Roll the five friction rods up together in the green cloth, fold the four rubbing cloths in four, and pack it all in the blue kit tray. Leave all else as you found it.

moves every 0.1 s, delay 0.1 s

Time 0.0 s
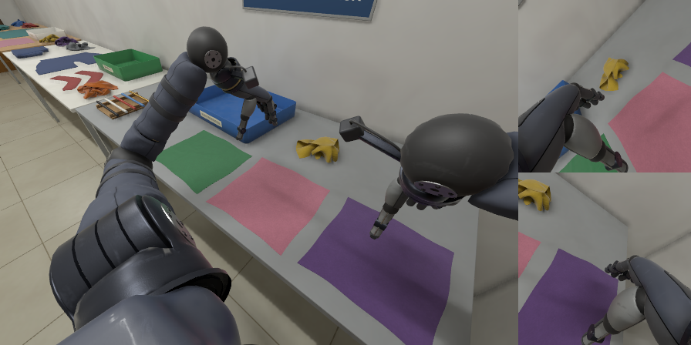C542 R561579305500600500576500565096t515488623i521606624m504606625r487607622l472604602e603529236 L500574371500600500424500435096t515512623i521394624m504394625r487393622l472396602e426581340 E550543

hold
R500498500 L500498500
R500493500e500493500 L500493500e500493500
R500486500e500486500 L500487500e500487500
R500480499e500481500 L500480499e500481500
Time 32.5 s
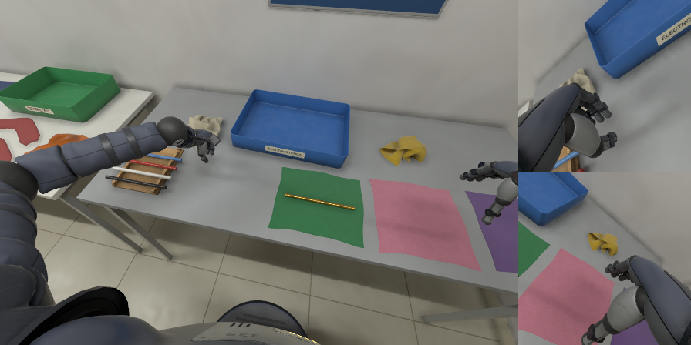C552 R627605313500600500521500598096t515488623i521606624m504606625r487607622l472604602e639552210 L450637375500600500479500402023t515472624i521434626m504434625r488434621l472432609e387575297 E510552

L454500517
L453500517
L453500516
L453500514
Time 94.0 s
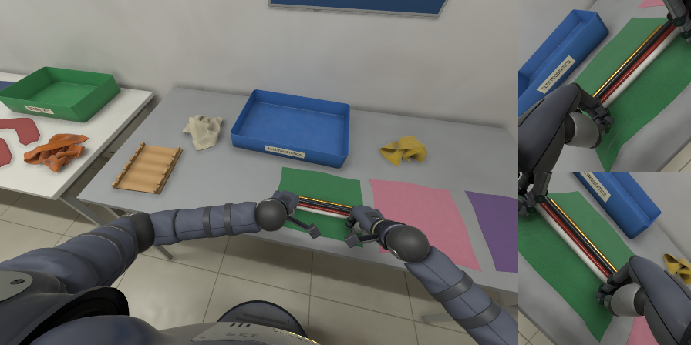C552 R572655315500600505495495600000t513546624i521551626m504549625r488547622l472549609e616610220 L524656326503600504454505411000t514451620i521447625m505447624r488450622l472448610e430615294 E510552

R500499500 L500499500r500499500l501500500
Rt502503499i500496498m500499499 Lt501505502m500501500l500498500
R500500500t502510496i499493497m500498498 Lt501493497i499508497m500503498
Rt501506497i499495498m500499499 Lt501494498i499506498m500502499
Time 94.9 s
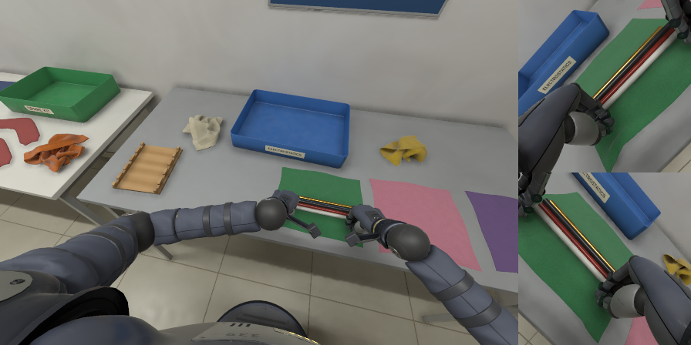C552 R572655315500600505495495600000t514544624i522552626m504550625r488551622l472553609e616609220 L524656326503600504454505411000t514456624i521447626m504448625r488449622l472447610e430615294 E510552

R504482499t500498500i500501500m500502500r500503500l500503500 L498492494500509500500t501502500i500500499m500499500r500497500l500497500
R507475498t500488500i500512501m500509500r500508500l500507500 L498489493500514501500t501512500i500491500m500491500r500492499l500492500
R509471498t500493500i500504500m500505500r500505500l500505500 L498489492499517501500t501506501i500496500m500496500r500496500l500496500
R511472498t500488500i500509499m500511500r500511500l500510500 L498493493499518501500t500512500i500490500m500490500r500491500l500493499
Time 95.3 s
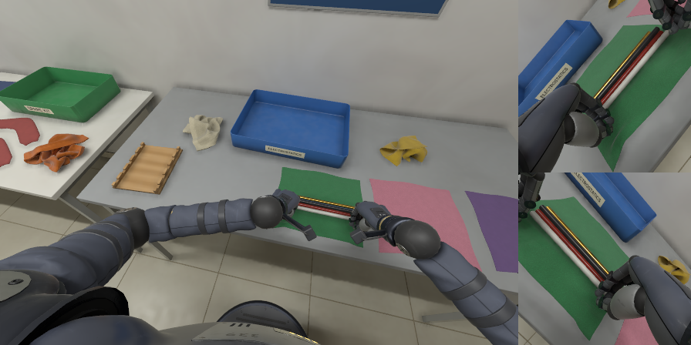C552 R574646314500600505495495600004t514537624i522559626m504556625r488556622l472557609e621604221 L523652324502600504440504420004t515462624i522443626m504444625r488444621l472442610e426612297 E510552

R512474498499500500500t500496500i499502499m500505500r500505500l500505500e512485501 L499497494499518500500t500504500i499497499m500496500r500495500
R513476498t501489500i499510500m500511500r500509500l500509500 L499499496500518500500t500511500i499490500m500489500r500491500l499488500
R513477498t501496500i500504500m500504500r500504500l500505500 L499500496500518500500t500503500i500497500m500497500r500496500l500495500
R515478499499500500500t501491500i500509500m500510500r500510500l500510500 L499500496500519500500t500510500i500490500m501490500r500489500l501490500
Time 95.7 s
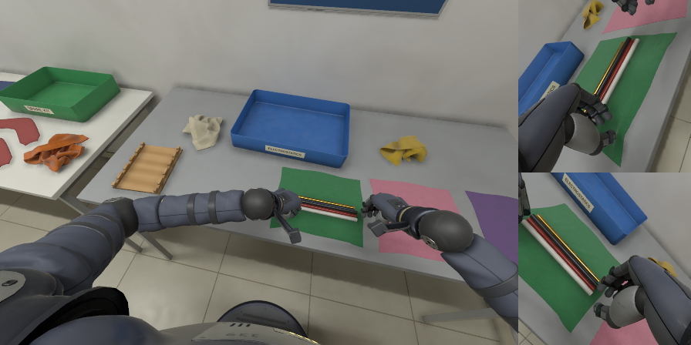C552 R579635313500600504495496600023t515528624i521566626m504566625r488565622l472567609e627596220 L523651321502600503421503439022t515472624i521435625m503434625r488436621l471432609e421606301 E510552

R516478499t500497501i500503500m500503501r500504500l500504500 L499500497499519500500t500503500i500497500m501497500r500496500l501497500e492483512
R517479499499500500500t500492500i500508500m500508500r500509500l500509500 L499500498499518500500t500509500i500491500m500491500r500491500l501491500
R518481499t500497500i500503500m500503500r500503500l500504500 L499501498500518500500t500503500i500497500m500497500r500497500l500497500
R520482499499500500500t500492500i500508500m500508500r500508500l500508500 L500501497500518500500t500509500i500492500m500492500r500492500l500492500
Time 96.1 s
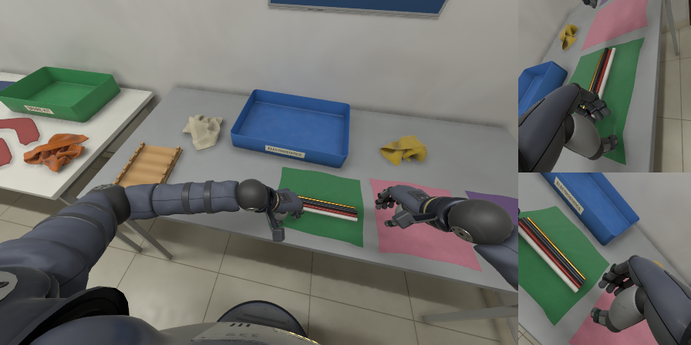C552 R587626313500600503495497600037t515521624i521573626m504573625r488574622l472576610e632586219 L522651320503600501407503463037t515479624i521427626m504427625r488427621l473424609e418600305 E510552

R521483498t500497500i500503500m500503500r500502500l500502500 L500501497500518501500t500503500i500497500m500497500r500497500l500497500
R522484499499500500500t500492500i500508500m500508500r500507500l501506500e508475492 L500501498500519501500t500508500i500492500m500492500r500492500l500493500
R523486499t500497500i500503500m500503500r500503500l500503500 L500501498499519500500t501503500i500497500m500497500r500497500l500497500
R524488499499500500500t500492500i500507500m500507500r500508500l501505500 L500501499499518500500t501508500i500493500m500493500r500492500l501495500
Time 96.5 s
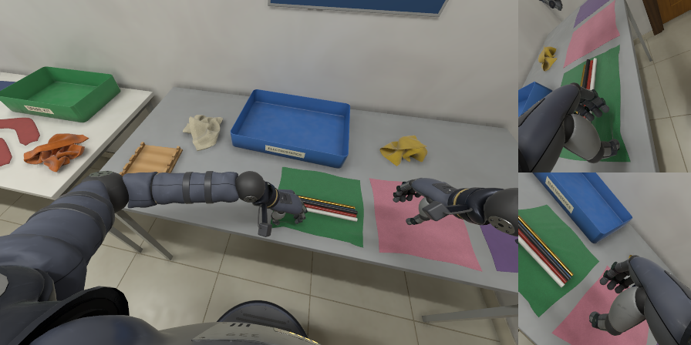C552 R596619313500600502495498600051t515514624i521580626m504580625r488580622l472582610e636575216 L522652319502600501400502491051t514486624i521420626m504420625r488419622l472417609e419594310 E510552

R524490499499500500500t500497500i500503500m500503500r500503500l500503500 L500502499500517500500t500503500i500497500m500497500r500497500l500497500
R519493500499500500500t500494500i500505500m500505500r500505500l500505500 L500501499500514500500t500506500i500495500m500495500r500495500l500495500
R512495500l500504499 L500500500500509500500r500497500
R506497500 L500500501500504500500
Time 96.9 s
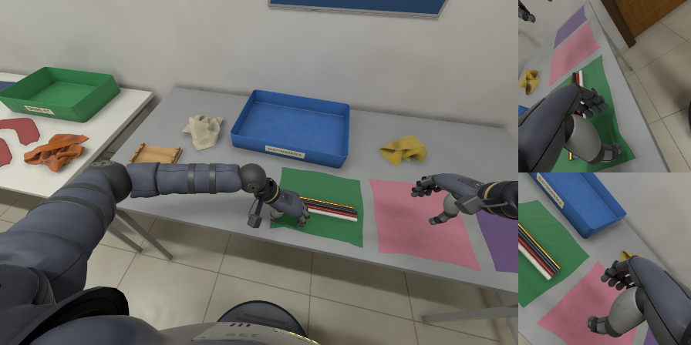C552 R605615312500600500495500600062t515508624i521586626m504586625r488586622l472588609e638566214 L522652318502600500401502514062t515492624i521414626m504414625r488414622l472411609e421591312 E510552

Lm500499500l500499500
L500500499
hold
hold
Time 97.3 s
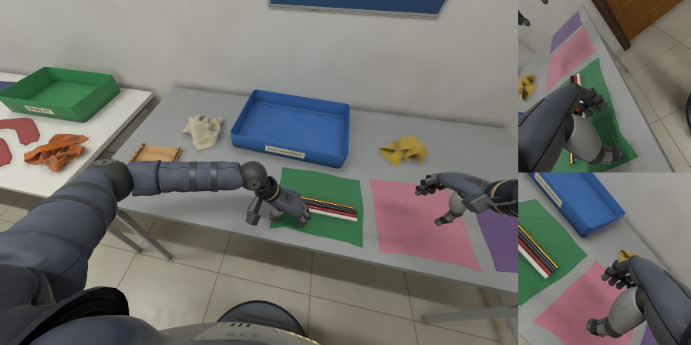C552 R606615312500600500495500600065t515506624i521587626m504587625r488587622l473590609e638566213 L523652318502600500401502516066t515494624i521413626m504413625r487412622l472411609e421591312 E510552

R499500500
R497501499499502503500
R494501499499503507500
R490501499499505510500e500502498
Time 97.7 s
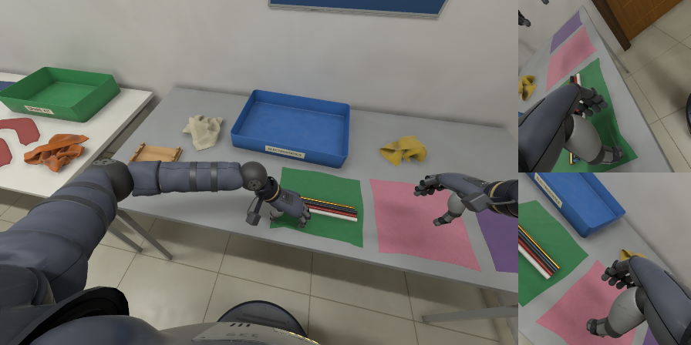C552 R604615312495600499497501600065t515506624i521587626m504587625r488587622l473590609e638567213 L523652318502600500401502515066t515494624i521413626m504413625r487412622l472411609e421591312 E510552

R487501498498506513500e500500499
R484501498497508516500e499504500
R481499499496510520500e499506498
R478498499495512524500e498507500
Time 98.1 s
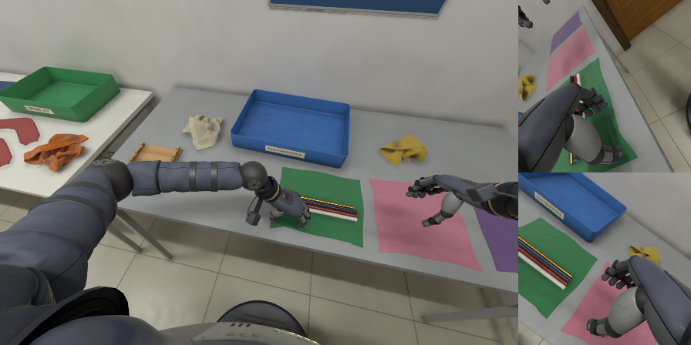C552 R597615311471596497509506599065t515506624i521587626m504587625r488587622l473590609e637568213 L522652318502600500401502515066t515494624i521413626m504413625r487412622l472411609e421591312 E510552

R477496499494513526500e498507499
R476493499492515529500e498507498
R476489501490516532500e498508498
R477486502489517534500e497510498
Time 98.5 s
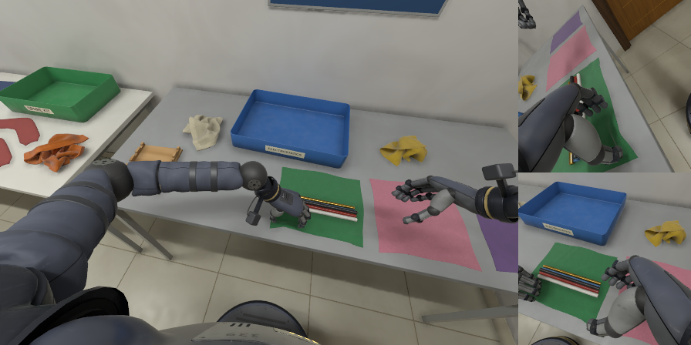C552 R585611311433574497524525594065t515506624i521587626m504587625r488587622l473590609e637571212 L522652318502600500401502515066t515494624i521413626m504413625r487412622l472411609e421591312 E510552

R478483504487519537500e497510497
R481480505485520539500e497509496
R485477507483520541500e497509496
R489474510480520544500e496512498
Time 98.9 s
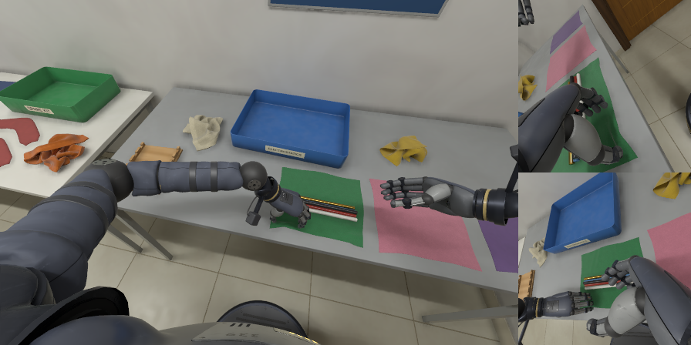C552 R575600314404526511525560576065t515506624i521587626m504587625r488587622l473590609e635575211 L522652318502600500401502515066t515494624i521413626m504413625r487412622l472411609e421591312 E510552

R494473512478520546500e495514498
R501472513477520548500e495512496
R508473515476519550500e495512496
R515472520476520553500e494514497
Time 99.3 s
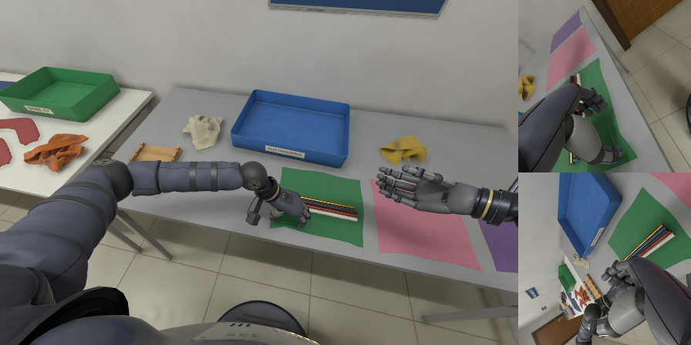C552 R576586321415466541488588547065t515506624i521587626m504587625r488587622l473590609e633580210 L523652318502600500401502515066t515494624i521413626m504413625r487412622l472411609e421591312 E510552

R521472525478523554500e492517498
R524476526484525549500e492516498
R524483522489525540500e493515499
R523489517491524532500e494513499
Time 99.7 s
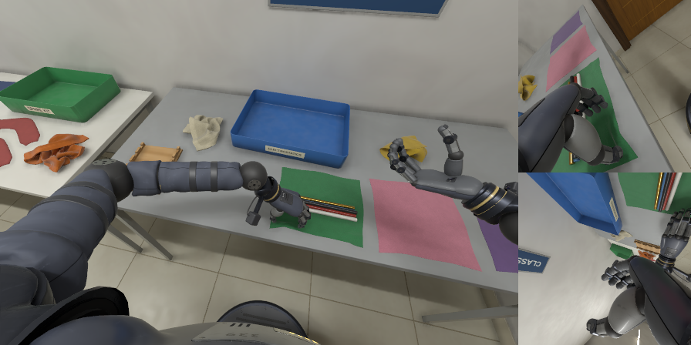C552 R588575333474439575442572538065t515506624i521587626m504587625r488587622l473590609e630587209 L522652318502600500401502515066t515494624i521413626m504413625r487412622l472411609e421591312 E510552

R523494511492523528500e494511500
R522500506491522526500
R520511503488520525500e495510500
R517522501484517523500e494511502
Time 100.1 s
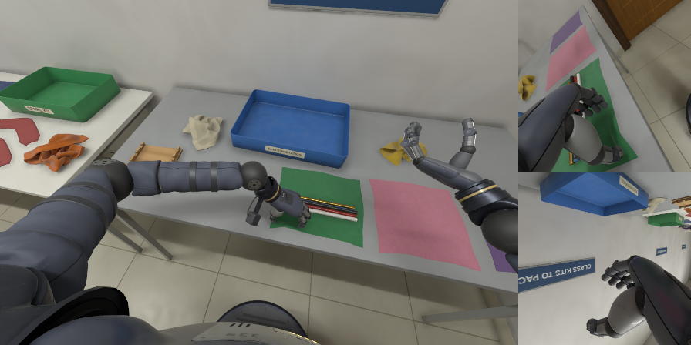C552 R599576337523450584431552550065t515506624i521587626m504587625r488587622l473590609e628591209 L522652318502600500401502515066t515494624i521413626m504413625r487412622l472411609e421591312 E510552

R512533500481514520500e493512503
R505541499479510519500e493513504
R501545498478507519500e493513505
R498545496477506521500e493512506
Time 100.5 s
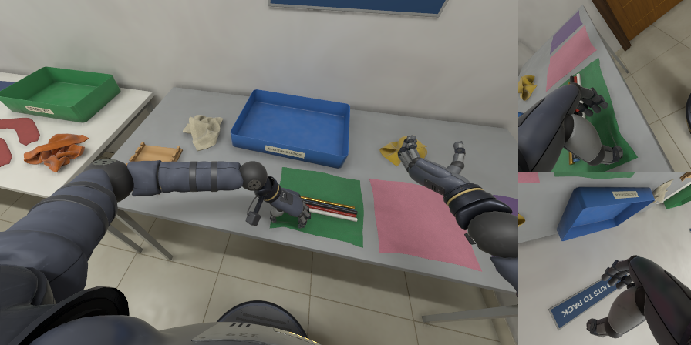C552 R604594337547488587425546547065t515506624i521587626m504587625r488587622l473590609e625597210 L522652318502600500401502515066t515494624i521413626m504413625r487412622l472411609e421591312 E510552

R498543493476506524500e494511507
R500539490475508527500e495509509
R502534488474511530500e497507511
R503528486474514532500e498505512
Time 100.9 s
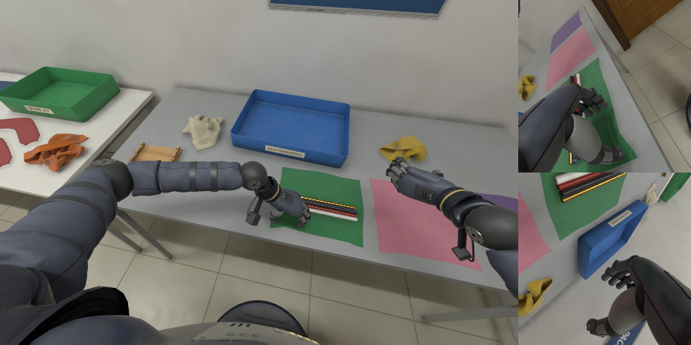C552 R604613332552539576415530542065t515506624i521587626m504587625r488587622l473590609e623601214 L523652318502600500401502515066t515494624i521413626m504413625r487412622l472411609e421591312 E510552

R501522484475515532500e499504512
R498515482476515530500e500503511
R495509481477514527500e500502511
R494504481479512524500e499502510
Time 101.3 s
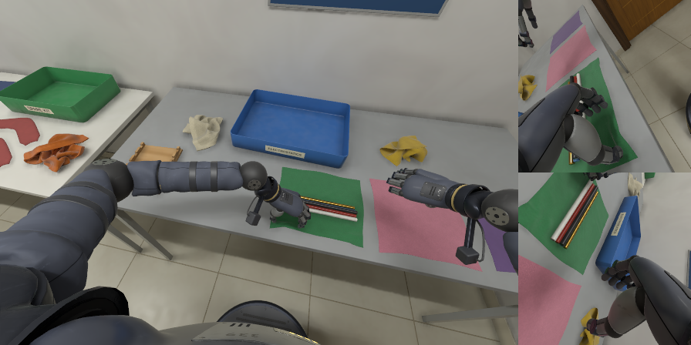C552 R603622323537582543416509554065t515506624i521587626m504587625r488587622l473590609e622603219 L522652318502600500401502515066t515494624i521413626m504413625r487412622l472411609e421591312 E510552

R492500482481510522500e499502509
R491497483483509519500e500502509
R492495485485507516500e500501508 Le500497502
R493495487487505513500e500500507
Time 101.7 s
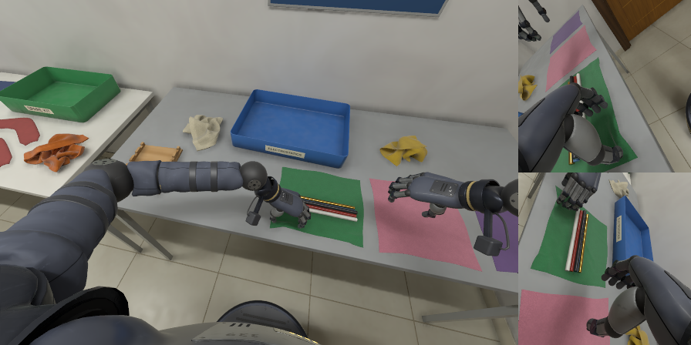C552 R598622315514598516423501563065t515506624i521587626m504587625r488587622l473590609e622603222 L523652318502600500401502515066t515494624i521413626m504413625r487412622l472411609e421590313 E510552

R494494489489504510500e500500506
R495495491491503508500e500501505
R496496493493502506500e500500504
R498497496496501504500e500500502
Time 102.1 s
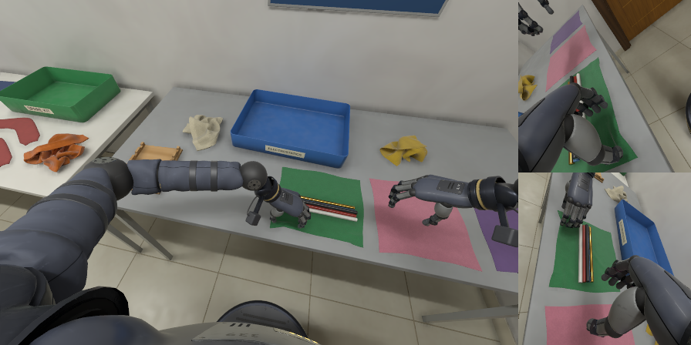C552 R595620310502600502426500567065t515506624i521587626m504587625r488587622l473590609e622603224 L522652318502600500401502515066t515494624i521413626m504413625r487412622l472411609e421590313 E510552

R499498498
hold
hold
hold
R493505500500498500500
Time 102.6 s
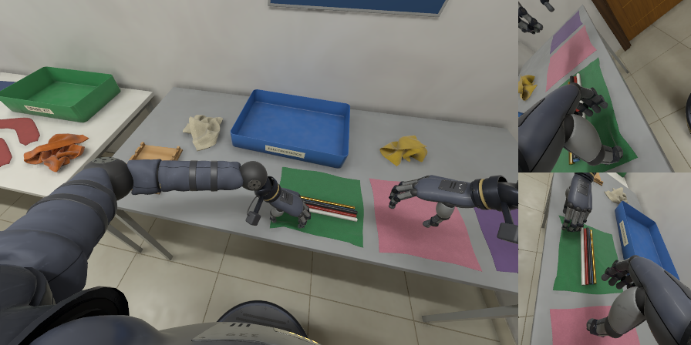C552 R595619310500600500426500567065t515506624i521587626m504587625r488587622l473590609e622603224 L522652318502600500401502515066t515494624i521413626m504413625r487412622l472411609e421590313 E510552

R485510500500495501500
R479514500500493501500 L499501501
R476516501500492501500 L499501501500499500500
R475519501500491501500
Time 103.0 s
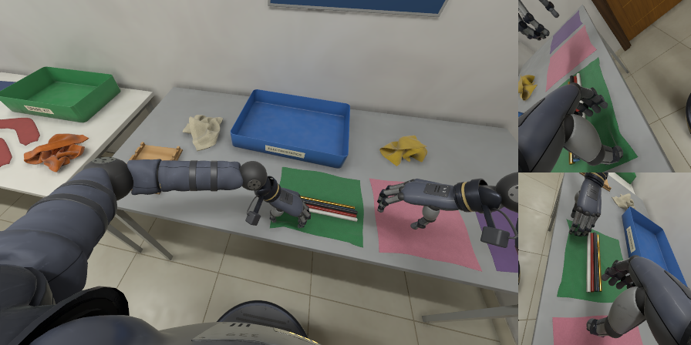C552 R587625310499600500420499560066t515506624i521587626m504587625r488587622l473590609e619606226 L522652319502600500401502515066t515494624i521413626m504413625r487412622l472411609e421590313 E510552

R477521500501491500500 L500500500500499499500
R478523500501491500500 L500501501500499499500
R479524499500491501500
R482526500500490501500 L500501501500498500500
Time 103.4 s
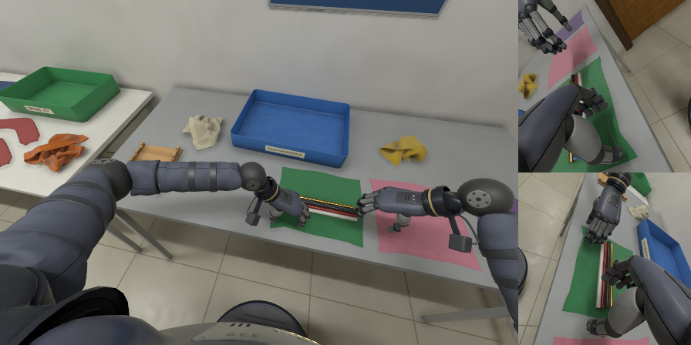C552 R577635310498600500412498548066t515506624i521587626m504587625r488587622l473590609e616611227 L522652319503600500401503514066t515494624i521413626m504413625r487412622l472411609e421591312 E510552

R484527500501490501500 L500502501
R486528500501491501500 L500503500500499499500
R489530499500492501500e488510501 L500504500499499499500
R491530499500494501500 L500508500
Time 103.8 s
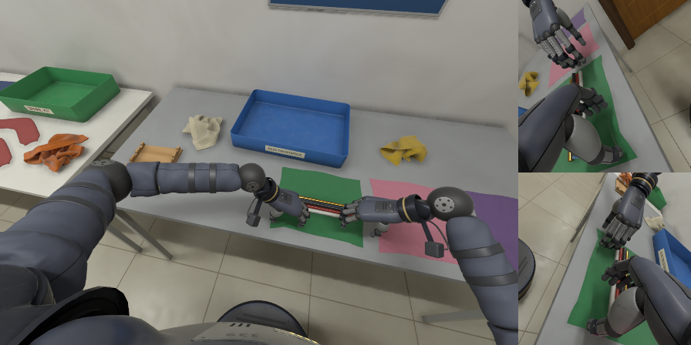C552 R571648309497600500407497535066t515506624i521587626m504587625r488587622l473590609e611615228 L522654319504600499401504511066t515494624i521413626m504413625r487412622l472411609e420591312 E510552

R493530499 L501511501500499500500
R496523500 L500511501
R498515500 L500508500500499500500
R499507500
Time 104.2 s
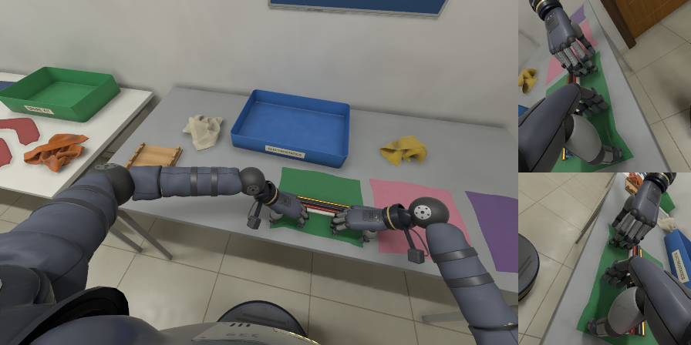C552 R569658309496600500406496533066t515506624i521587626m504587625r488587622l473590609e608617228 L522658319504600499401504510066t515494624i521413626m504413625r487412622l472411609e421594311 E510552

R500502499500499500500
hold
hold
L500500500
R500501500 L500501500
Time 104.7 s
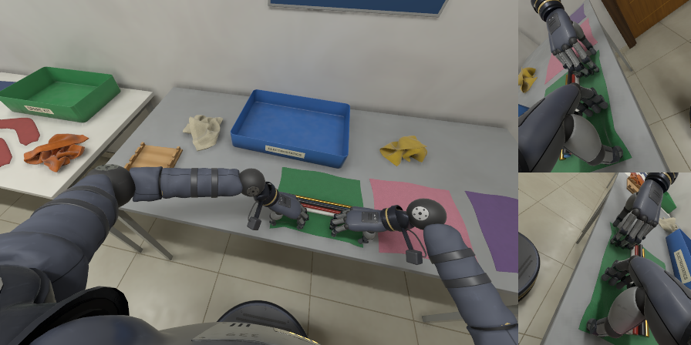C552 R569659309496600500405496532066t515506624i521587626m504587625r488587622l473590609e608617228 L523658319504600499401504510066t515494624i521413626m504413625r487412622l472411609e421594311 E510552

L500503500
R499501500 L500504500
L500504500
R500502500
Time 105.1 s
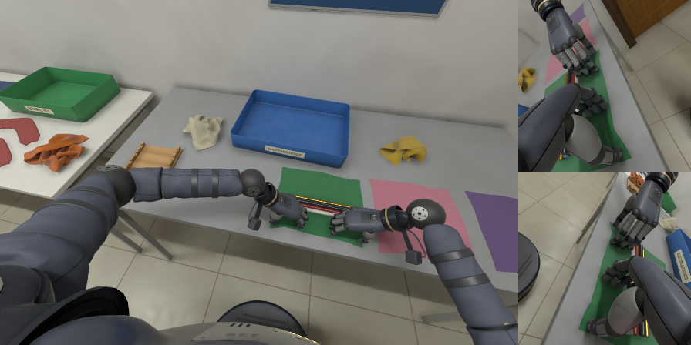C552 R569659309496600500405497532066t515506624i521587626m504587625r488587622l473590609e608617228 L523659320503600499401503510066t515495624i521413626m504413625r487412622l472411609e422594311 E510552

Rt500501500i500501500r500498500l500498501 L499503500500500500500t500498500r500502500l500502500
R499502501t501506500i500498500m500498500r500494500l500494501 L500503500t500493500i500502500m500502500r500506500l500505500
R499503501t500504500m500497500r500497500l500497500 L501503500t500487500i500505500m500503500l500504500
R498503501t500507500m500498500r500497500l500497500 L502503500t501478498i500510499m500506499l499501499
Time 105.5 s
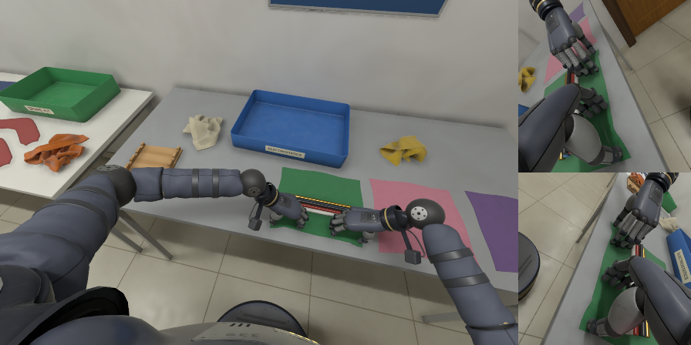C552 R569659310497600500405497533063t515507624i521586626m504585625r488583622l473585610e608617228 L523659320503600500400503510061t515491624i521415626m504415625r488417622l473418611e422594311 E510552

R498502501t501516499i499493499m500496499r500497500l500498500 L502503499t502477497i500511499m500507499r500503500l499500498
R498502501t500503500i500499500m500499500l500497500 L503503499t500505500i500499500m500501500r500499500l499496498
R498503501t501510500i500494500m500495500r500495500l500495500 Lt500514502i500497501m500501501r500501500l500498498
Rt500497500i500499500m500498500r500500499l500500499 L502502500t499517502i500496500
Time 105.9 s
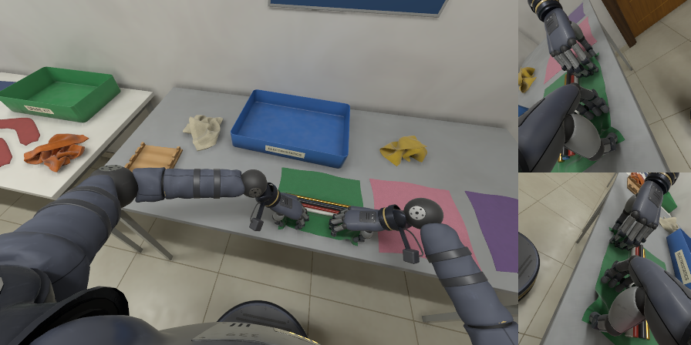C552 R568659310497600500405497533052t515515624i521581625m504582625r488580622l473581609e607618229 L524659320503600500401503510046t515481623i521420625m504419625r487418622l473417610e423594311 E510552

R498503500t500500501i500497500m500497500r500500499l500500499 L501503500i500501500m500502500r500502500l500502500
R498503501t500499500r500501500l500501500 L501503500m500502500
R498503501t501502500i500497500m500497500r500498500l500498500 Lt500500501i500503500m500503500r500503500l500503500
R498503501t501507500i500497500m500499500r500494500l500495500 L501504500t501492500i500503500m500502500r500505500l500505500
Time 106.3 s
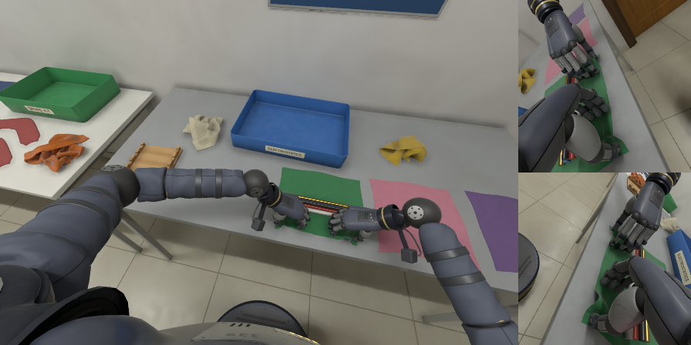C552 R567659310497600500405497533049t515514624i521578625m504579625r488579621l472581609e607618229 L525659320503600500401503510051t515488624i521421625m504422625r488421622l473419609e424594311 E510552

R498503501t501517498i500493499m500497499l500495500 L501504500t501483498i500507499m500503499r500505500
R498503501t502525495i500489498m500494499r500496500l500496500 L501503500t502474495i500510498m500505498l500503500
R498502501t502523495i500488498m500492499r500496500l500496500 L502503500t502476494i500511498m500507498r500504500l500504500
R498501501t501511497m500493499r500495500l500494500 L503502500t501485497i500509499m500507500r500506500l500506500
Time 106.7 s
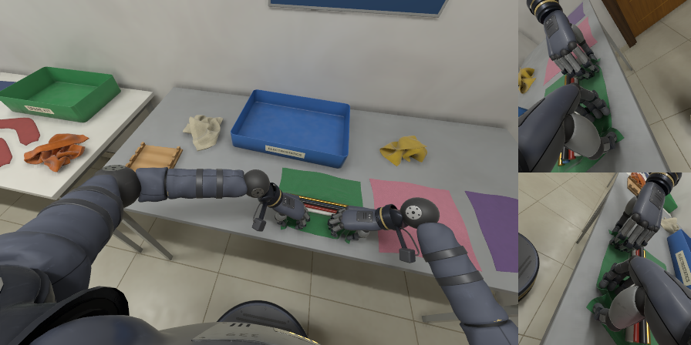C552 R566659310497600500405497532017t516537620i521567624m504573624r488573621l472575609e606618229 L525660319503600500401503510020t516464620i521432624m504427624r488426622l473424609e424595311 E510552

R498501500t499484504i500505502m500499501r500499500l500499500 L502501499t499514504i500496502m500501502r500502500l500501500
R498501500t498481505 L501501499t499511504i500496501m500498501r500504500l500504500
R498502501t499487503i500506502m500500502r500500501l500501500 L501503500t499505502i500498501m500498501r500504500l500504500
Rt499493502r500499500 L502504500t500501501r500503500l500503500
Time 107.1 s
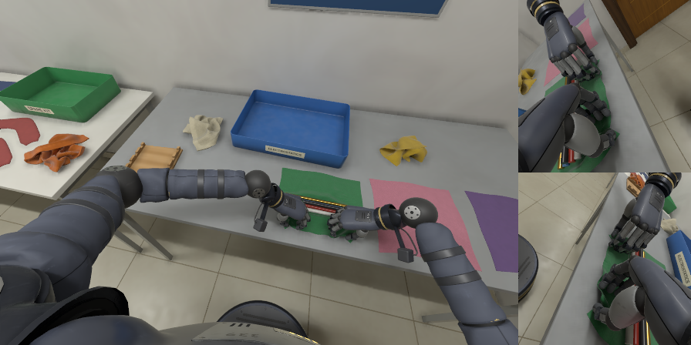C551 R565659311496600501405496532028t515527623i521571626m504571625r488571622l472573609e606619230 L527659320504600500401504510025t516469623i521431625m504428625r488432622l472430610e425595312 E510552

R499504501t500497501i500497500m500497500r500497500l500497500 L502504500t499505502m500504501r500499500l500499500
R499504501500500500500t500505500i500494499m500498499r500494500l500493500 L503504500t500497500i500502500m500502500r500501500l500502500
R499504501t501515496i500490497m500496498r500494500 Lt501487497i500506499m500504499r500502500
R498503501t502524492i500487496m500494497l500496500 L502505501t502477492i499511497m500506497r500504500l500503500
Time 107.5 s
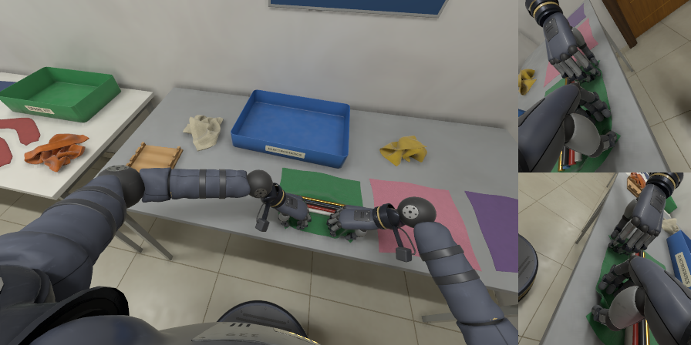C551 R565659311497600501406497533019t516532623i521564624m504568625r488566622l472567609e606619230 L527659319503600500401503510019t515467623i521435625m504431625r488433622l472432610e426595312 E510552

R498502502t502518494m500495498r500497500l500498500 L502503501t502479492i499511497m500506498l500503500
R498501502t501514495i499492498m501495499l500498500 L501502500t502487495i500509498m500505499r500503500l500503500
R499501501m501496500r500497500l500497500 L501502500t501494498i500507498l500503500
R499502500t501509497i499492498m500496500r500497500l500497500 L501503499i500507498m500503500r500503500l500503500
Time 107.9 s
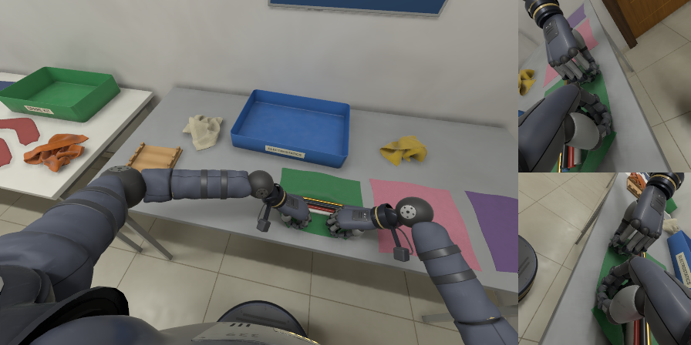C552 R564660311496600501405497533000t516547619i520559623m505561623r488562622l472564609e605619230 L528660319504600500401504510000t517450618i521442623m504438623r488437622l472435610e427596311 E510552

R498503501t501509496i500491498m500497500r500497500l500497500 L501503499t501494498i500507498m500503500r500503500l500503500
R498503501t501510496i500490498m500497500r500497500l500497500 L502503500r500503500
R498503501i500490497m500497500r500497500l501497500 L502504500t501493497i500508498m500502500l500502500
Rt502512495i500490497m500497500r500497500l501497500 Lt501491496i499508497m500502499r500502500l500502500
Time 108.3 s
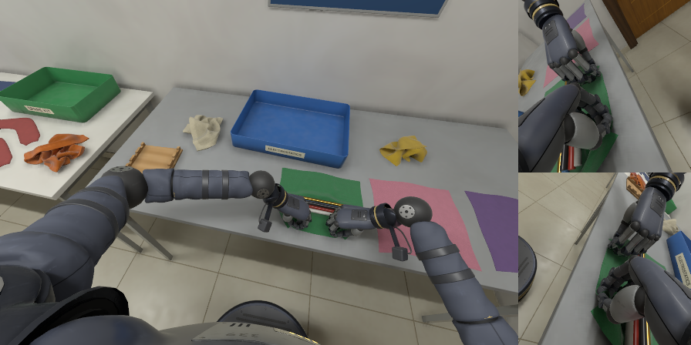C552 R563660312496600501406496533000t516547619i521557624m504557623r488558622l472560609e605619231 L529660319504600500401504510000t516450618i521443623m504441623r488440622l472439610e427596312 E510552

R498503501 L502504500t502490496i499509498m500502500r500502500
Rt502513494i499489496m500498499r500498500l500498500 Li499509497m500502500
R498503500t502514494i499488496m500497499r500498500l500498500 L502504500t502489495m500502500r500502500l500501500
R498503501 L502504500t503488494i499510496m500503499l500502500
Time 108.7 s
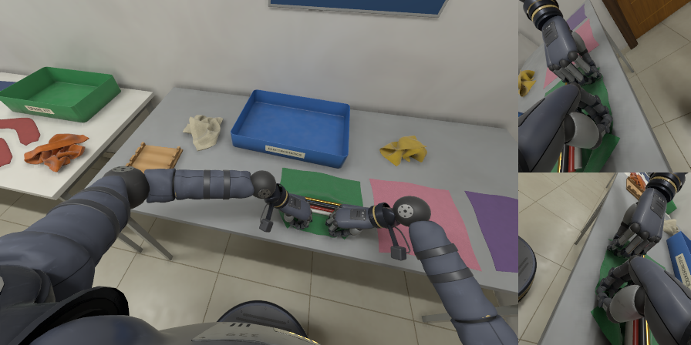C551 R562660312496600501406496533000t516547620i521557624m504556623r488556622l473558609e605620231 L530660319504600499401504510000t515450619i521444624m504443623r488443622l472440610e428596312 E510552

R498503501 L502504500
R498503501t502515493i499487495m500497499r500499500l500499500 L501504500r500501500
R498503500 L501504500
R498503500r500499500l500499500 L501503500
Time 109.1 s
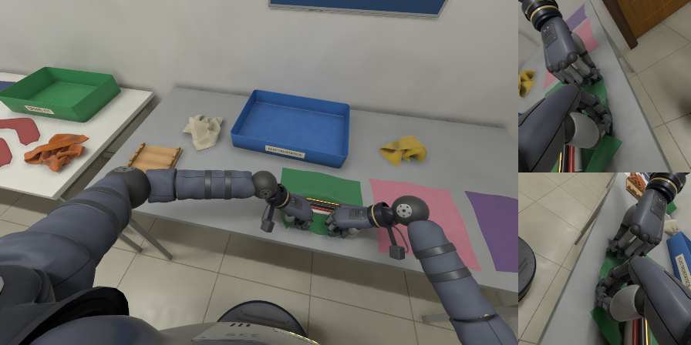C552 R562659312496600501406496533000t516547620i522557624m504555623r488554622l473556609e604620231 L531660319504600499401504510000t515450619i520444624m504444623r488444622l472442610e429596312 E510552

Rr500499500
Rm500497499 Li500511496
R500500501 L500500501500500500500t500509506i501500502m500500503r500505500l500506500
Rt502516493l500499500
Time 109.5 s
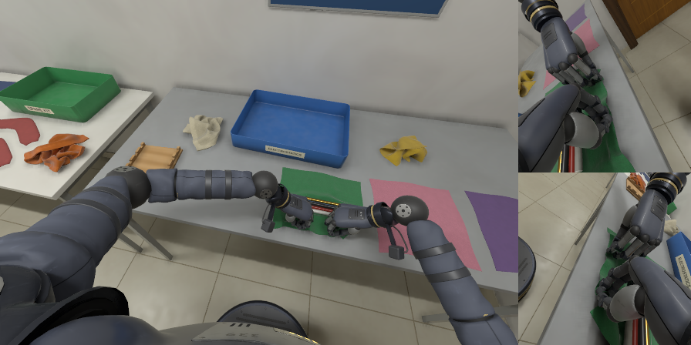C552 R561659312497600501406496533000t516548620i522557625m504554623r488553622l473556609e604620232 L531659319504600499401504510000t515451620i521443625m504444624r488445622l472443610e429596312 E510552

R500501500i498486495 Lt500507505i500503501m500502502r500506500l501506500
Rr500499500 Lt500499501i500505500m500505500r500505500l501505499
Rm500497499 Lt500497501i500506500m500505500
Rt502516492i499484494m501496499r500499500l500499500 Lt500497500i500507499m500506500
